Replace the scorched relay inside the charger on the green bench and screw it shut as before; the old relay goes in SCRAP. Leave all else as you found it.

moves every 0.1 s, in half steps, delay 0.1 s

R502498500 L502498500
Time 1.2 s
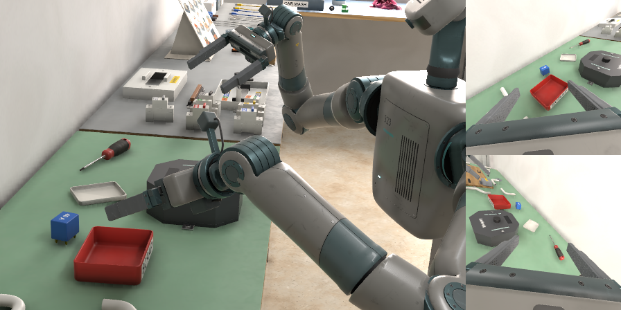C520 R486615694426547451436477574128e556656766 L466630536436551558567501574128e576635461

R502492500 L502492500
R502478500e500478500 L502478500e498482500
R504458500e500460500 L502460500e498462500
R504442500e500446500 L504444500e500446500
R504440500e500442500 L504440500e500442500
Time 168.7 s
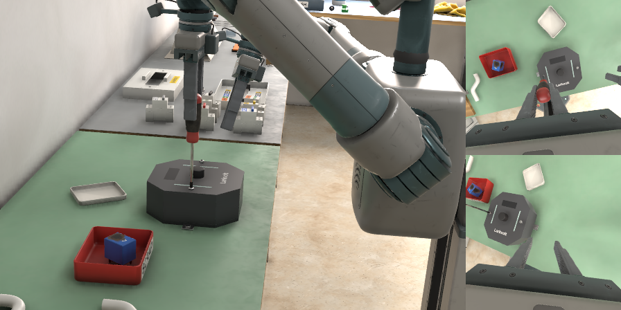C520 R500640670474591469493531595057e568598756 L483612604500600500537500593028e496534521

L502504500502640500500
L502504500502640500500
L502504500502640500500e455562496
L502504500502640500500
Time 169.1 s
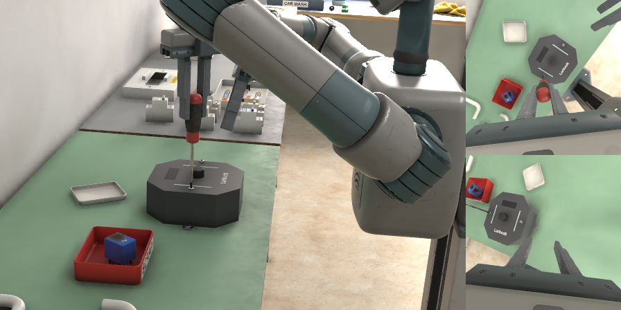C520 R500640670474591469493531595057e568598756 L483613605500600499595500532028e489543520

L502504498502640500500
L502504498502618500500
L502504498502578500500
hold
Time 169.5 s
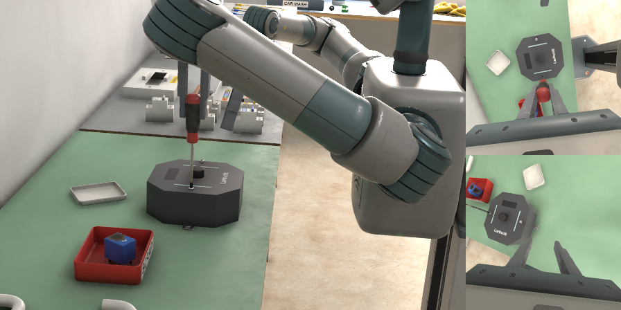C520 R500640670474591469493531595057e568598756 L483613605500600500597499474028e484551520

hold
hold
hold
L502504498502546500500e490518501
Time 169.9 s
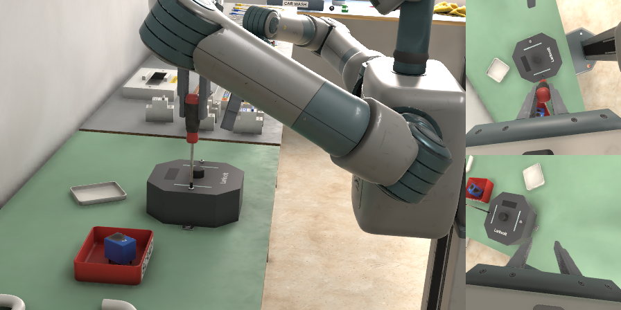C520 R500640670474591469493531595057e568598756 L484613605500600500596500471028e483552520

L502504498502590500500
L504504498502628500500
L504504498502634500500e473554507
L504504498502602500500
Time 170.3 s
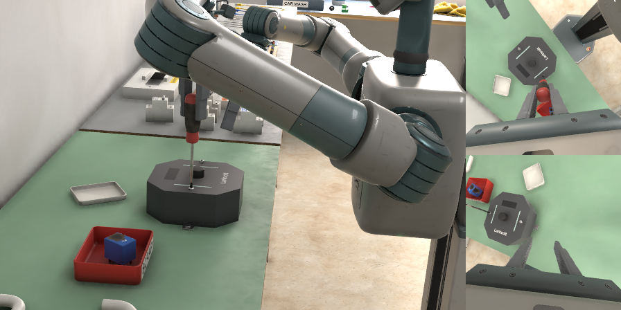C520 R500640670474591469493531595057e568598756 L484613604500600499567499425028e480557521

hold
hold
L502504500502508500500
hold
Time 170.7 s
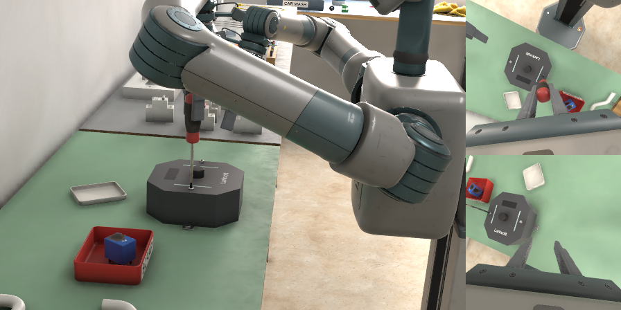C520 R500640670474591469493531595057e568598756 L484613604500600500546500411028e479560521

hold
hold
L502504498502536500500
L502504498502570500500
L504504498502602500500e490520499
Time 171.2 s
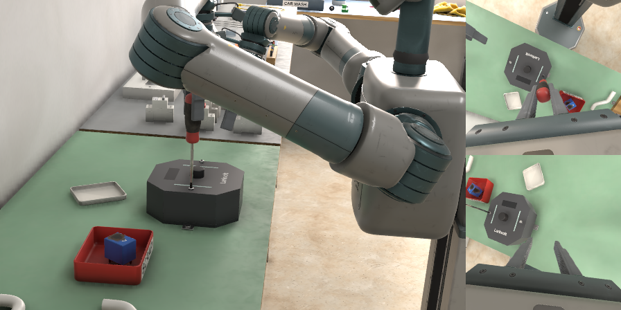C520 R500640670474591469493531595057e568598756 L484613604500600499532499405028e478561522

L502504498502606500500e494512499
L504504498502580500500
L502504498502546500500
L502504498502520500500
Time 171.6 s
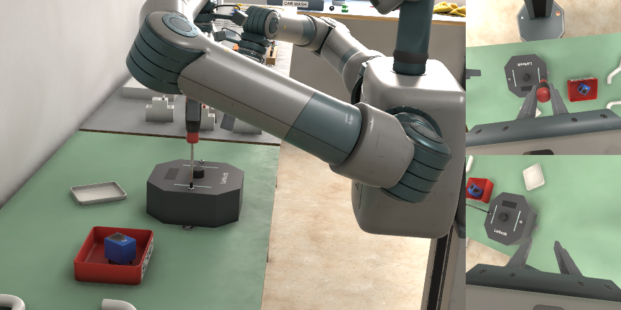C520 R500640670474591469493531595057e568598756 L484613604500600499486499401028e478562522

hold
hold
hold
L502504498502544500500
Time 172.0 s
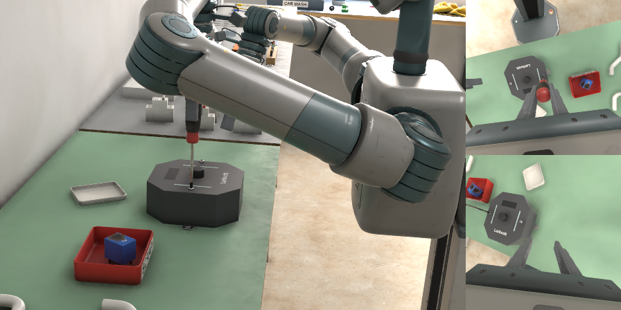C520 R500640670474591469493531595057e568598756 L484613604500600499483499401028e478563522

L502504498502590500500e484538506
L502504498502628500500
L502504496502636500500
L502504498502602500500
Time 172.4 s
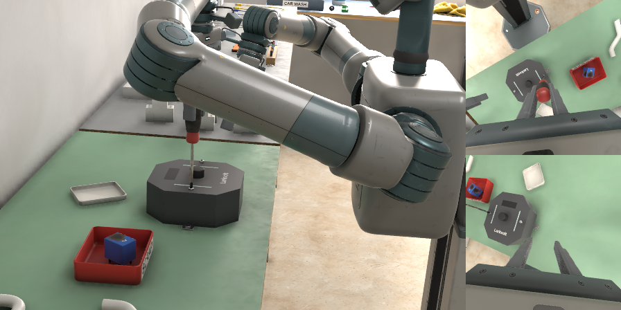C520 R500640670474591469493531595057e568598756 L484613604500600499435499424028e475568523

L502504498502560500500
hold
hold
hold
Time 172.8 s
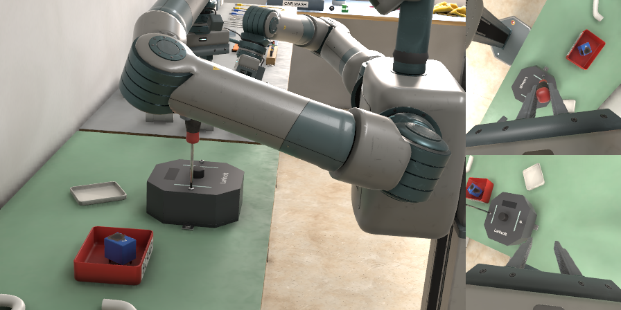C520 R500640670474591469493531595057e568598756 L484613604500600500418500442028e474571524

hold
L504498498502490500500e507482491
L504488498502480500500
L504466500502478500500
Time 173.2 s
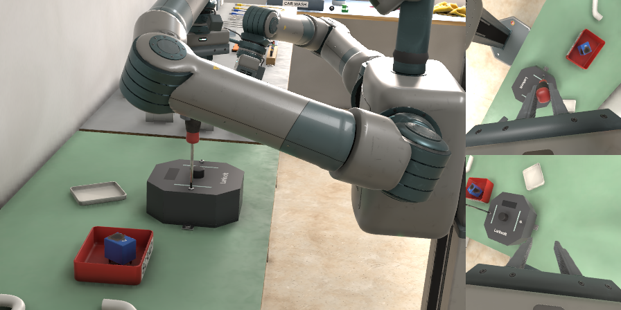C520 R500640670474591469493531595057e568598756 L484612604500600500422500438028e475569523

L504442504500484500500e517454506
L505432526500482500500
L507438554500474500500
L508458582500464500500
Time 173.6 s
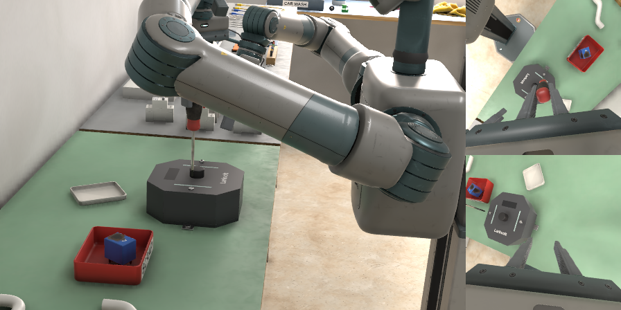C520 R500640670474591469493530595057e568598756 L484604607500600500428500431028e478561526

L510476598500458500500
L510490604500454502500
L512496605502452502500e522474598
L512498605502452502500e526476600
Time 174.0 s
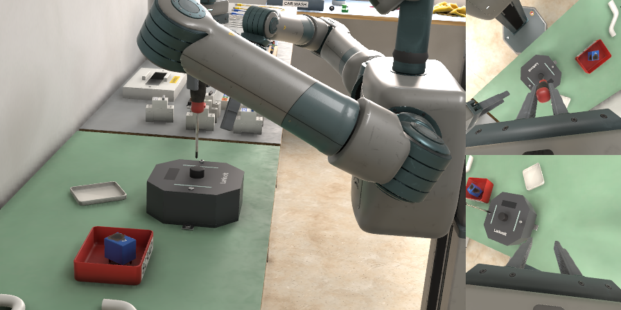C520 R500640670474591469493531595057e568598756 L486601623500600499446500416028e481556542

L512500605502454502500e528480600
L511508595502460500500e525490592
L508518580502458500500
L505518552502432500500
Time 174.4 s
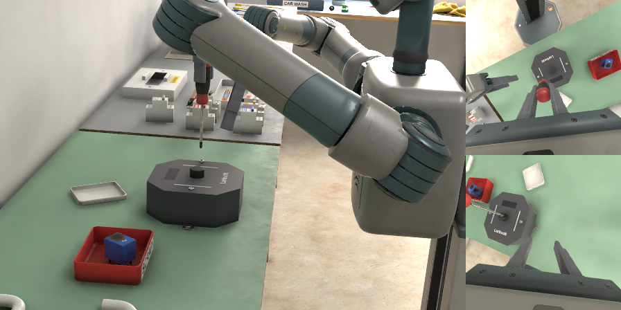C520 R500640670474591469493531595057e568598756 L487602639501600500468500405028e485554556

L503512526500400502500
L503506508500372502500
L502502502500360500500e524460502
L502502500502356500500
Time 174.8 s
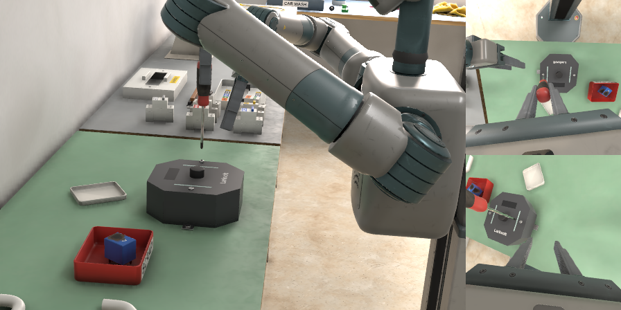C520 R500640670474591469493531595057e568598756 L487604643500600500528500404028e488549559

L500500500502354500500
L500502498500354500500
L500500496500354500500e535456505
L500502496500354500500
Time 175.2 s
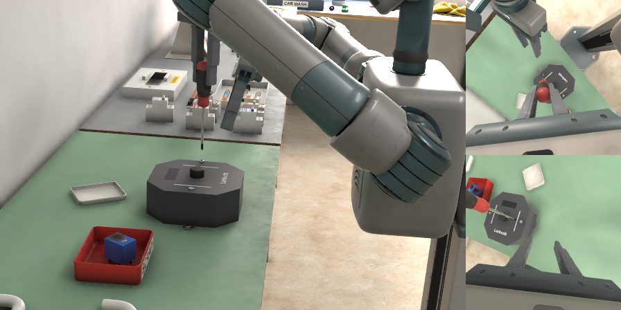C520 R500640670474591469493531595057e568598756 L487605643500600500592500462028e493542558

L500500498500354500500
L500500498500354500500e543452510
L500500496500354500500
L500502496500354502500
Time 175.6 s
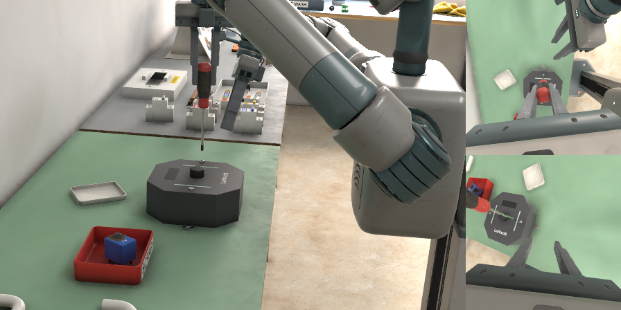C520 R500640670474591469493531595057e568598756 L487605643501600500592499540028e500535559

L501502494500356502500
L501502494500356500500e554456521
L501500494500354500500
L502500496500354500500
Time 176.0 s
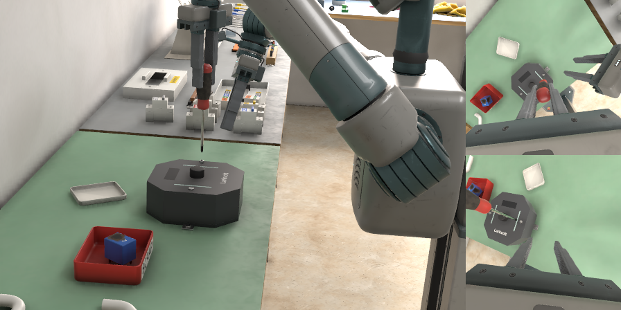C520 R500640670474591469493531595057e568598756 L487606643500600500535500594028e508527561

L502500496500362500500
L502500496500400500500
L502498496500442500500
hold
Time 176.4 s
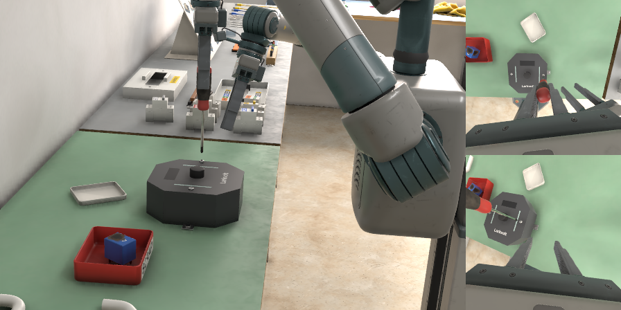C520 R500640670474591469493531595057e568598756 L487606642500600500483500599028e516522563

hold
hold
hold
L504510498
L504522498
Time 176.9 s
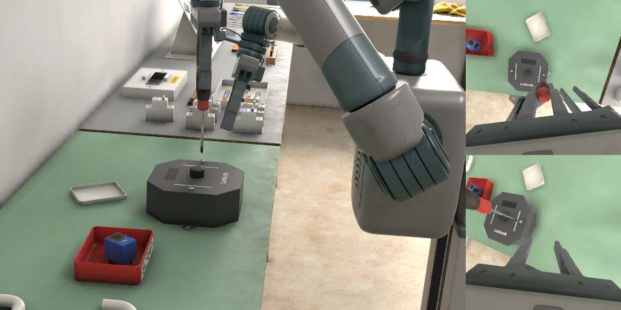C520 R500640670474591469493531595057e568598756 L487607643500600500481500598028e516522564

L502528498
L502526498
L502520498
L502514498
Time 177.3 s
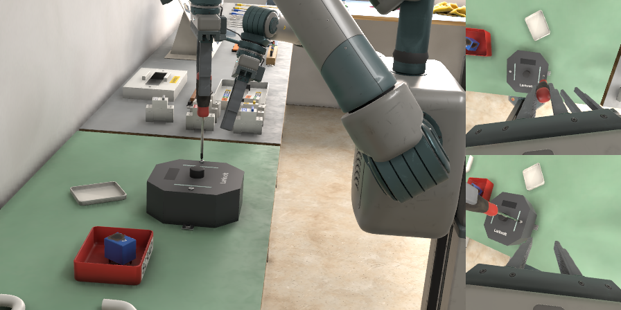C520 R500640670474591469493531595057e568598756 L487611643500600500481500598028e515523564

L502508498
hold
hold
L502506498500546500500
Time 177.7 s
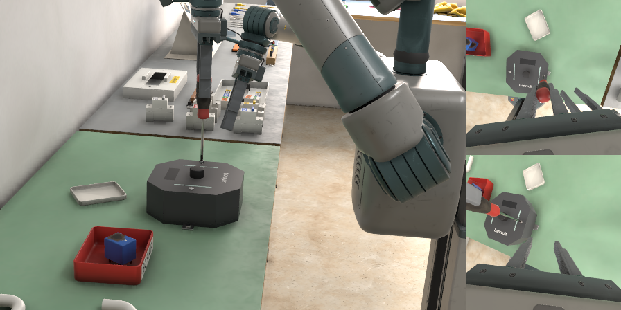C520 R500640670474591469493531595057e568598756 L487611643500600500481500598028e515523564

L502506500500592500500e459530490
L502506500500632500500
L502506500500648500500
L502506500500652500500
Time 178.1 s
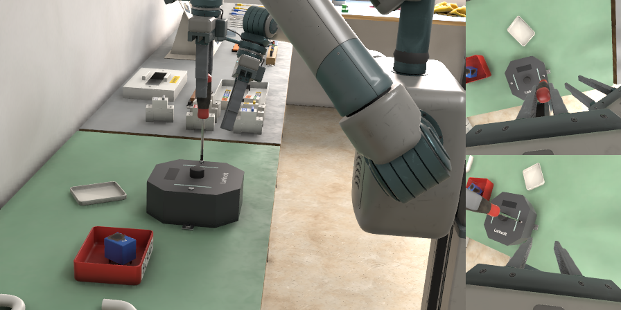C520 R500640670474591469493531595057e568598756 L487611643500600500537500593028e508528562

L502508498502654500500e434558482
L502508498502654500500e438558486
L502506498502654500500e443558490
L502506500500654500500
